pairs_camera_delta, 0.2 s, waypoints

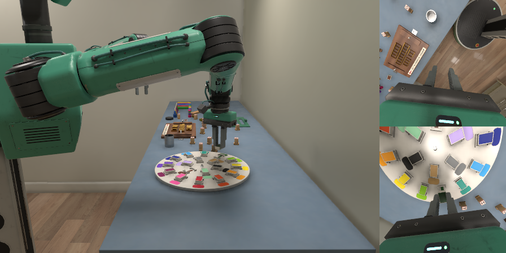R 107 63 1031, 1 97 25, -82 -13 56, 18. L -212 -153 1252, 0 97 25, -91 11 -40, 30. Base. Camera 387, -1 -97 -25

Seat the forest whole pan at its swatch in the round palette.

R: position x=+0 y=+11 z=+4 rotation rx=+0.5 ry=+1.1 rz=+0.3 grip=-6 | L: position x=+0 y=+0 z=-1 rotation rx=+0.1 ry=+0.0 rz=+0.0 | base forward=+0 left=+0 turn_left=+0.0
